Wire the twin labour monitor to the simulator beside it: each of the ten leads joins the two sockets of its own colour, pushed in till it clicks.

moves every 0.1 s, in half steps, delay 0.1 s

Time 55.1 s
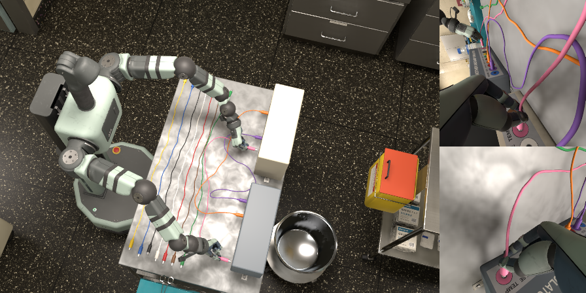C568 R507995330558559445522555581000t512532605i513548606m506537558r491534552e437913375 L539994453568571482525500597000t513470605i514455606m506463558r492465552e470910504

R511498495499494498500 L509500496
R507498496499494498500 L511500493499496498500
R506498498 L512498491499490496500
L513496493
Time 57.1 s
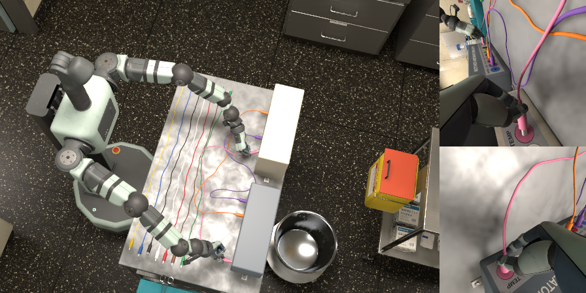C568 R511995328559561447518554582000t517532605i515549606m506537556r491535549e432926366 L542995447568571482524501597000t521462603i513447608m506463556r492465550e470919501

R529496501 L532500520
R518500504 L525498524
R510502506 L517498524
R505502505 L511498524
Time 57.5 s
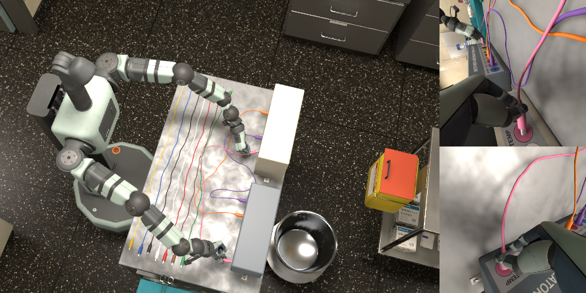C568 R512994328560559446519554582000t522532605i514552607m506537556r491535549e434923368 L542995448568571482524501597000t520462603i513447608m506463556r492465550e470917502

R502500506 L505496519e499480513
R500500506 L500496516
R500500506t493507498 L497498511i501507497
R499498504t494507497 L489498507
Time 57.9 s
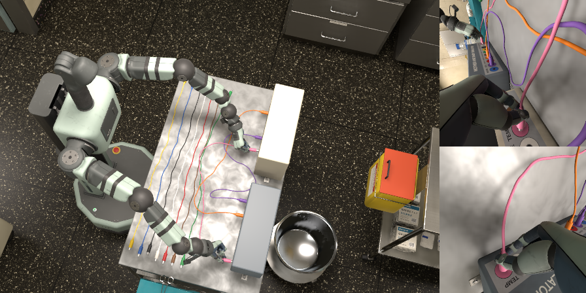C568 R512995328561559446519555582000t520531605i513551607m506537556r491535549e435920370 L541995452569570484522500598000t515470605i514454606m506463556r492465550e470913504

L483498505
L478498504t500492497i500503498
L486496502t501492498i500502499
Li500502499m500500501r500500501
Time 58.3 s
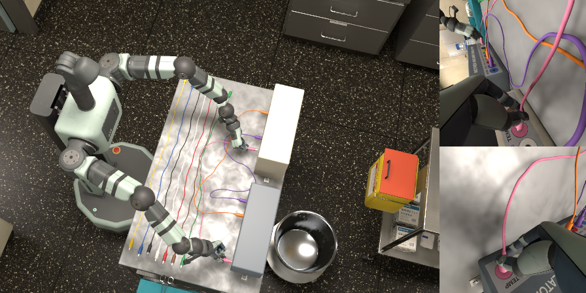C568 R512995328561559446519555582000t519531604i513551607m506537556r491535549e435919371 L538995453570570485521500598000t514471605i514455606m506463556r492465550e470909504

Rt497508498
Li500502499
Rt498506499i501493498
Rt499502499i500498499 L502500499
